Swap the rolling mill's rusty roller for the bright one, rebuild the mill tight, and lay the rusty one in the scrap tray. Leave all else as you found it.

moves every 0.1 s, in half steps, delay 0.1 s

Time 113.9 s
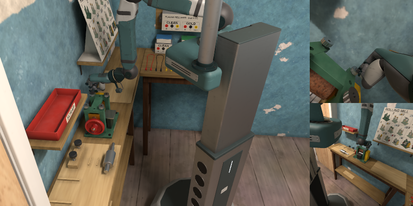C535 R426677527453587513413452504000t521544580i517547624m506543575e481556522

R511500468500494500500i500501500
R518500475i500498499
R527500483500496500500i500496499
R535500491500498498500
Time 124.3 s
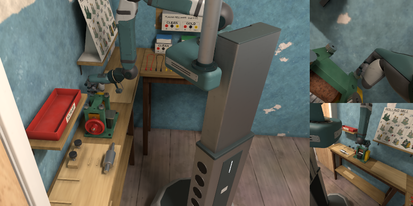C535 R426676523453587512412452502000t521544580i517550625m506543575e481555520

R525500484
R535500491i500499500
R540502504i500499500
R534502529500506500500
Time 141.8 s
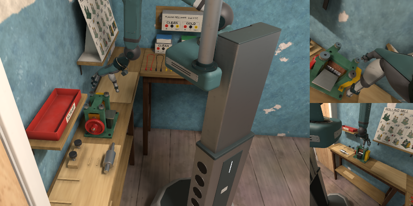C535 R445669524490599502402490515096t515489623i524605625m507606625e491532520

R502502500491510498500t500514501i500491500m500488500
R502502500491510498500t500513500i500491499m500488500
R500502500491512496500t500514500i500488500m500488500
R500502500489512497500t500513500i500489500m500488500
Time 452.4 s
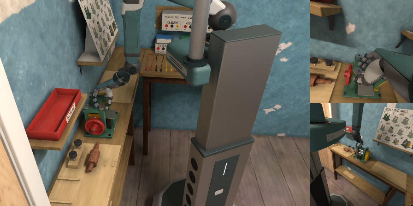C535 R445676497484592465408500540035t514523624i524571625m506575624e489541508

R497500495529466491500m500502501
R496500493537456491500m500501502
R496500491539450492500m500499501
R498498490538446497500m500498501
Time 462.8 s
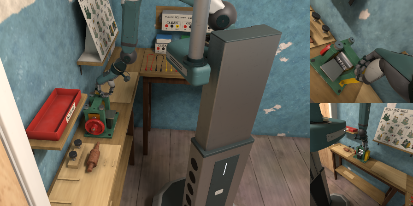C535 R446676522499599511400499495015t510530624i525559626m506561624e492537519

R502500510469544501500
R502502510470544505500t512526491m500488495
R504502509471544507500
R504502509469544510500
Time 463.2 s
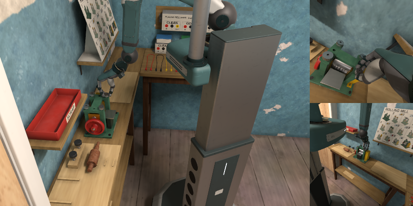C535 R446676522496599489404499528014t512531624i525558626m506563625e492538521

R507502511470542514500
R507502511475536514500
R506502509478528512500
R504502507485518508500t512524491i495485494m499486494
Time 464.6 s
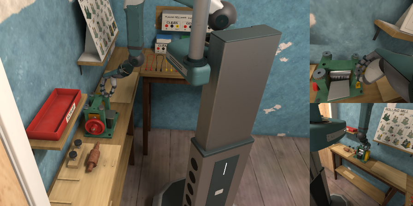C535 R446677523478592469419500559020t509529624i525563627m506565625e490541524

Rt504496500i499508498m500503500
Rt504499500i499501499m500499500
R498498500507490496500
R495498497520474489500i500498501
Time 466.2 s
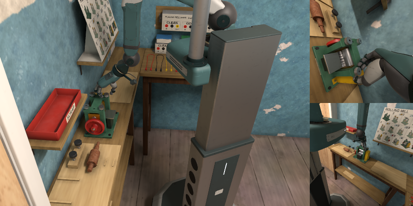C535 R446676522486593534407499463032t515523624i524570626m506570625e491539517

hold
Rt500503501i500495500m500496501
hold
Rt500504500i500494500m500495500
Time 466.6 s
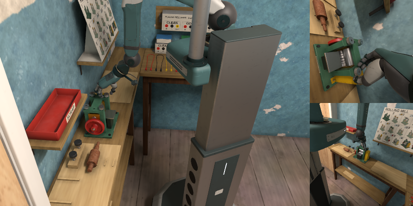C535 R446676522484592535408500461032t515523624i523570626m506570625e491539517

R500502502500500500500t500505500i500494500m500494500
Rt500505500i500494500m500494500
Rt500505500i500493499m500495500
Rt500499500i500491499m500499499
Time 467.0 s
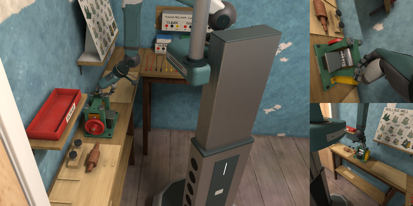C535 R446676521484592535408500460022t515527625i524565626m506563626e491539517

hold
Rt500503499i500496499m500498499
R503504505t501514497i499494498m500494498
Rt502523493i498490496m500490496
Rt503529489i497485494m499487494
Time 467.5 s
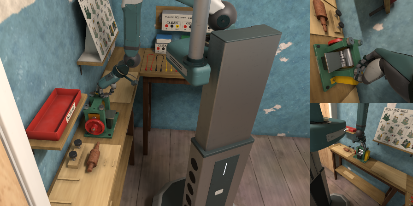C535 R446676521484592535408500460018t515528625i525562626m506562625e491539517

R501504506498504499500t503527490
R500502506486518495500
R498502507475532492500
R498500509471538491500i497487495
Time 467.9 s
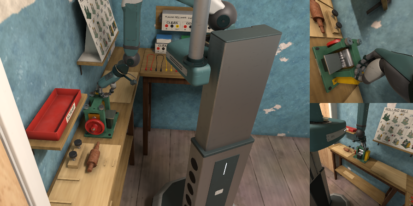C535 R446676521489595530405499468016t513530624i524560625m505561625e491539517

R499500511469542491500
R499500511468544496500t508526491m500487495
R500500510469544499500
R500500510469544501500
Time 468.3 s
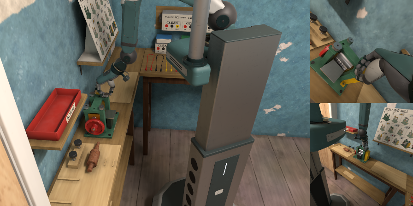C535 R446676522499600508400499499015t509530624i524560625m506562625e492537520

R502500510470544503500t511526490
R504502509470544505500
R505502511471544507500
R507502511470542512500t509526491m499484493
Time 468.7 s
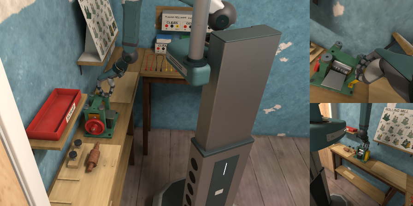C535 R446676522495599486405500532015t512531624i524559625m506563626e492538522

R507502511471540515500
R506504509476534512500t511524491
R506504509482524509500
Rt514525491m499486494
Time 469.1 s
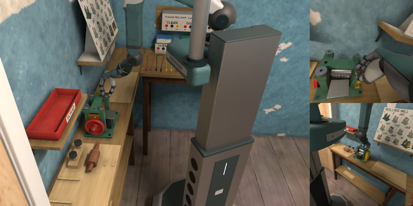C535 R446676522480593471417500556014t509532623i525559625m506563625e491540523

Ri497487495m499484494
R503504505498502500500
hold
Rt513526490i496485494m500487494
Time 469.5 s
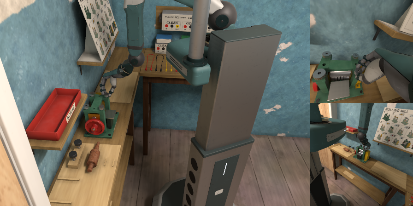C535 R446676523477592469419500559015t511531624i525561626m506561625e490541524

R500502500t510520494i497488496m500490496
Rt504507499i499496499m500497499
Rt500499500i500501500m500501500
Rt500497500i500503500m499503500
Rt500495500i500505500m499505500
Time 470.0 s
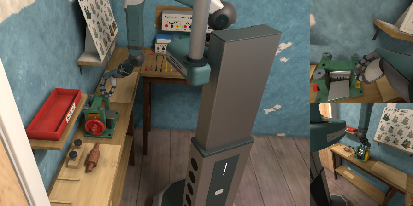C535 R446676523477592469419500559017t511530624i525562626m506562625e490541524

Rt503492500i500510499m500509500
Rt503494500i499507499m501509500
Rt503497500i499504500m501507500
R500500500504496499500t502500500m501501500
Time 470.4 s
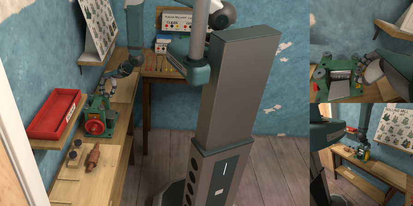C535 R446677523477592469419500559032t513523624i525570625m506570625e490541524

R498498500515482492500
R495498497525466486500m500498500
R495498495533456484500
R496498493536450487500i499500500
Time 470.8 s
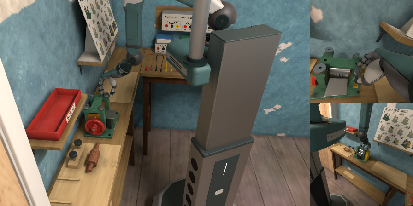C535 R446677523487596476412499547033t515523624i524571626m507571625e491540523

R498498492537446491500
R500500492537446493500
R500500492538446497500
R502500491539446501500
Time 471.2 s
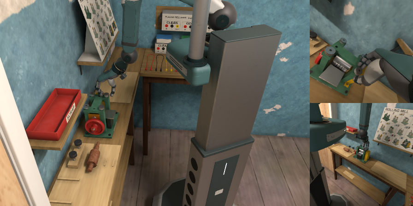C535 R446677522499600502400499509033t515523624i524571626m506571625e492538521

R504500491538448505500
R504502493535454508500
R503502495527466508500
R503504497517478504500i501499500
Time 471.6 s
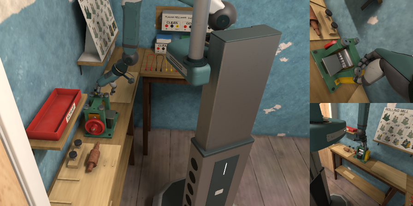C535 R446676522490595529405499470033t515523624i523571626m506571625e491538518

R503504497509490502500
hold
hold
hold
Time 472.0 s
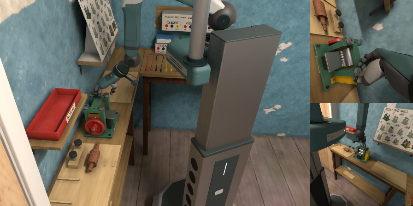C535 R446676522484592535408499460032t515523624i523570625m506571625e491539517

Rt500504500i500495500m500495500
R502504501
Rt500504500i500495500
Rt500504500i500494500m500495500
Rm500495500
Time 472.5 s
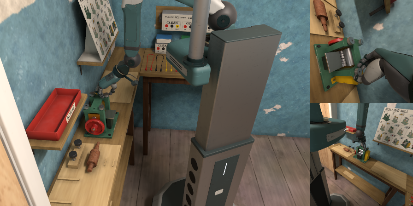C535 R446676521484592535408500460024t515527624i524567626m506566625e491539517

R501502504t500504500i500493499
Rt500499500i500492499m500501500
Ri500492499m500501500
hold
Rt500505499i499496499m500497499
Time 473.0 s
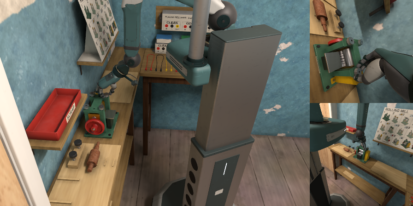C535 R446676521484592535408499460022t515526624i525562626m506564626e491539517

Rt501515496i498491497m500493497
Rt502524492i497487495m499489495
R501504506493510496500t503526491i497485494m499489495
R500502508480524493500i497485494
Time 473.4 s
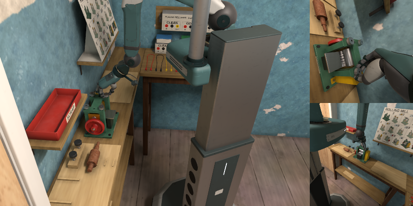C535 R446676521485593535408499461017t514529624i524561626m506562624e491539517

R499500511473536490500
R499500511469540491500m500489496
R499500511468544494500t506525492
R500500510468546498500
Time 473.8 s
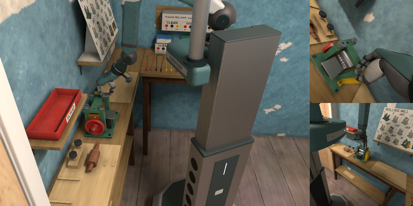C535 R446676522497598517401499486016t511530624i524560625m506562624e491538519

R500500510469544499500t509524491
R500500510469544501500
R502500510470544505500
R505502511469544508500t509524491m499487494
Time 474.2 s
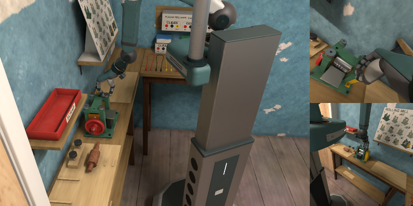C535 R446676522498600494402500519015t512531624i524558625m506563625e492537521

R505502513469546510500i498489496m499486494
R507502513468544514500
R507502511473538515500
R504502509478530512500t510522492i496488495
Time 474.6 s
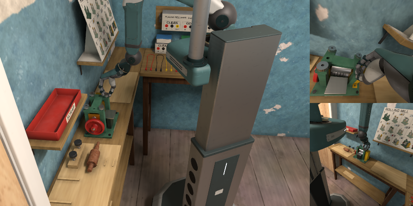C535 R446676522485596475413499549014t511532623i526558625m506563625e491539523

R504502509485520508500
hold
Rt513522492
hold
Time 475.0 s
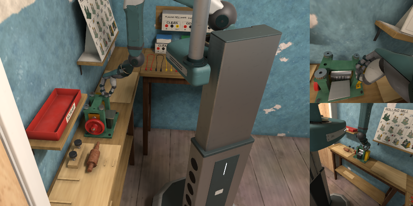C535 R446676522477592469418499558014t510532623i526559625m506563625e490541524

hold
Rt507511497i497493497m500493497
Rt499500500i500499500m500499500
Rt500498500i500502500m500502500
Rt500496500i500504500m500504500
Rt502493500i500511499m500508500
R500500500t504492501i499511499m500506500
Rt505496501i498508499m500503500
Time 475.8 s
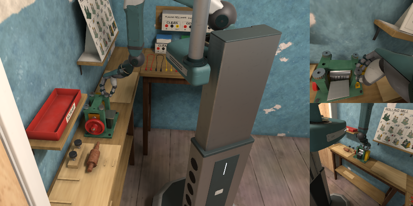C535 R446677523477592469419500558023t510528623i526564626m506567625e490542524

Ri498502500
hold
Ri499498501
hold
hold
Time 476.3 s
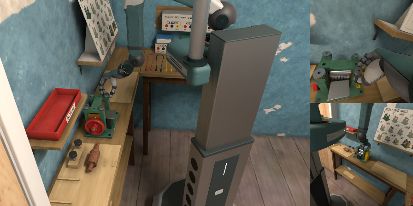C535 R446677523477592469419500559032t514523624i524571625m506571625e490542524

R499480496504496499500t501499501i500501500m500501501
R496464493506490500500
R492474483513482501500t501499500
R488492476518474500500
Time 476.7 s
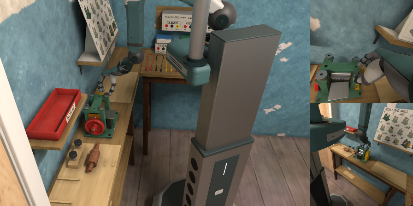C535 R446672522479593471416497554034t515523625i524571626m506572626e492538523

R484498475520470499500
R484498477523470501500
R485496483523472501500
R485494489523472501500
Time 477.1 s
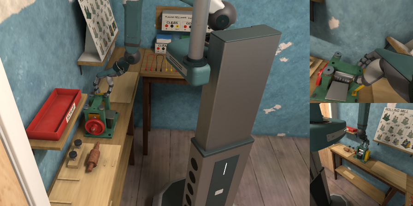C535 R442671517484597483406490533034t515522624i524572626m506572626e492537519

R482490500525474502500
R480486511525474502500
R481484521527476500500
R482484527529476499500
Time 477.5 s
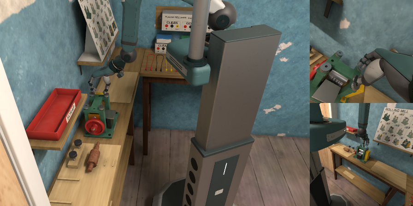C535 R438669519485599499402486511034t515522624i524572626m506572626e493535518

R481490523527476500500
R481496515526476498500
R481502507527474500500
R482508500525474500500
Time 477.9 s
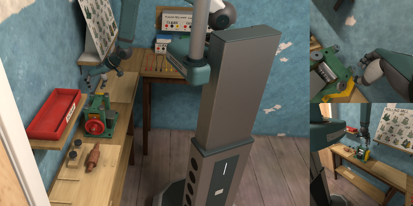C535 R434667524485597517401487490034t515522624i524572626m506572626e493534520

R483514496525474500500
R485518491523474501500
R487526491521476501500
R490532492518480500500
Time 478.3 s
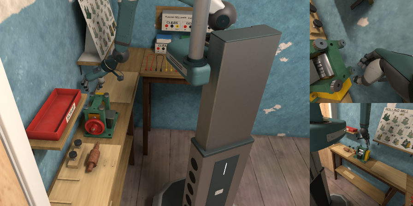C535 R430671524480593531406491468034t515522624i524572626m506572626e491538518

R492530494510488500500
R497524497
hold
R502502500
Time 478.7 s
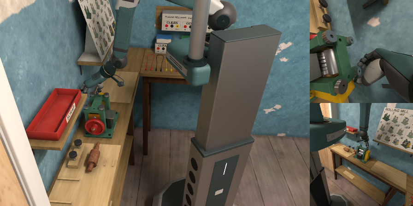C535 R429677523478591536408493460034t515522624i524572626m506572626e488544517

hold
hold
Rt500504501i500494500m500494500
hold
Rt500505500i500494500m500494500
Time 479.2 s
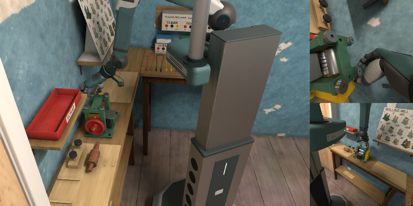C535 R429676523478591536408493461030t515524625i524569626m506569626e488544517

Rt501506500i500494500m500494500
Rt501506500i500494500m500494500
Rt500505500i500499500m500494500
Rt500502499i500497499m500498499
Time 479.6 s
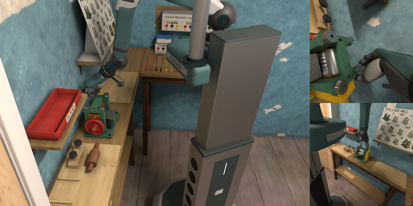C535 R429676523478591536408493461020t515529625i524563626m506563626e488544517

Rt501511497i499493498m500494497
Rt502520493i498488496m500490495
Rt503526490i497485495m499486493
R500500502493508498500
R499498504480522493500i497484495
R497498505469532491500
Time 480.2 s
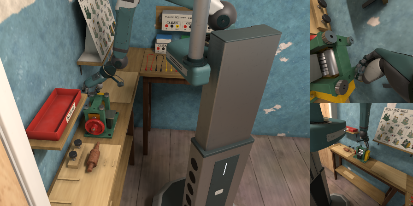C535 R429677523479592534407493463016t514531624i524563626m505562625e488544517

R498496507468538494500t505525491
R498496509466540496500
R500498508466540496500t508526490i498487495m500488495
R500498508467540500500
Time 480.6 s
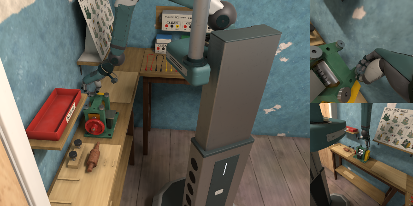C535 R428677523491599514401492491015t510531624i524560626m505561625e489543519

R502498510467540502500t512526490m500487495
R504498509468542506500
R504500507467542508500
R504500507467540510500t515524492i497486495
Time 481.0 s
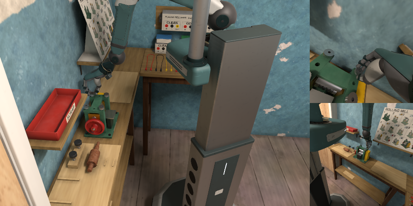C535 R429677523490599492403492523013t507533623i525560625m505561625e489543521

R504500507468538514500
R504500507471534515500t518524491i496486494
R503502505476526512500
R503502503485516508500t518523491i495484494m500486494
